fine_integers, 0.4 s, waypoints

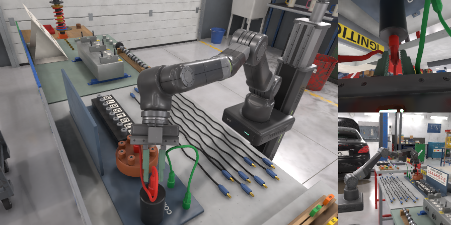R 838 269 161, 33 56 -76, -87 50 -1, 23. Base. Camera 1021 575 590, -47 -68 -57, -84 53 6
83844,26944,16100,-12452,21467,4526,2253,0,0,0

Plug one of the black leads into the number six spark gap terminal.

80177,23308,19470,-13132,22026,4181,2254,0,29,1
